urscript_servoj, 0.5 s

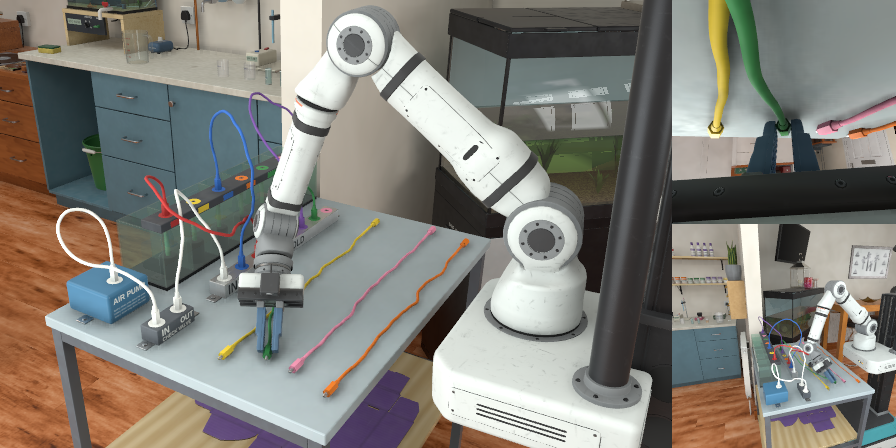R joints -10 41 117 58 57 21, 489 226 18, -37 67 -65, -87 -49 0, 14. Torso joints 492. Camera -60 984 671, 44 -79 -42, -87 -50 2
servoj([-0.1680, 0.7240, 2.0397, 1.0078, 1.0002, 0.3648])
rq_move(224)
set_torso([0.492])

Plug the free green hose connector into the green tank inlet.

servoj([-0.0996, 0.3884, 2.1874, 0.7758, 0.8412, 0.4613])
rq_move(255)
